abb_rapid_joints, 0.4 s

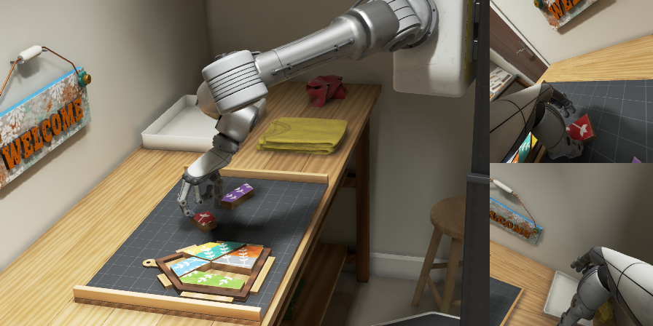R joints 110 36 -68 89 -103 93 -105, 588 61 500, 0 0 -100, 100 0 0, 104, tips 9 -10 133, 25 112 135, 7 113 135, -11 113 131. L joints 51 74 -77 116 -141 86 -55, 487 406 63, 0 0 -100, -50 -87 0, 54, tips 13 -16 134, 26 -86 136, 7 -86 136, -11 -43 71. Torso joints 793. Camera -434 1804 890, 46 -80 -40, -88 -47 -6
T_ROB_R: MoveAbsJ [109.7,36.4,-67.7,88.5,-102.6,92.6,-105.1], vmax, fine, tool0;
T_ROB_R: g_MoveTo 103.7;
T_ROB_R: Set_thumb [8.8,-9.9,133.1];
T_ROB_R: Set_index [24.9,112.2,134.9];
T_ROB_R: Set_middle [6.5,112.7,135.4];
T_ROB_R: Set_ring [-11.4,113.1,131.4];
T_ROB_L: MoveAbsJ [51.1,73.8,-77.0,115.6,-141.0,85.9,-55.5], vmax, fine, tool0;
T_ROB_L: g_MoveTo 53.9;
T_ROB_L: Set_thumb [12.8,-15.8,134.3];
T_ROB_L: Set_index [25.9,-85.9,135.6];
T_ROB_L: Set_middle [6.8,-85.9,135.5];
T_ROB_L: Set_ring [-10.9,-43.5,71.1];
Set_torso [793.0];

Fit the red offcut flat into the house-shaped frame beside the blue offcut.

T_ROB_R: MoveAbsJ [109.7,36.5,-67.6,88.5,-102.6,92.5,-105.2], vmax, fine, tool0;
T_ROB_L: MoveAbsJ [50.7,73.4,-77.1,115.3,-141.6,85.6,-55.2], vmax, fine, tool0;
T_ROB_L: g_MoveTo 54.0;
T_ROB_L: Set_thumb [12.5,-15.9,134.3];
T_ROB_L: Set_index [25.8,-86.0,135.6];
T_ROB_L: Set_middle [6.7,-85.1,135.5];
T_ROB_L: Set_ring [-10.9,-43.4,70.5];
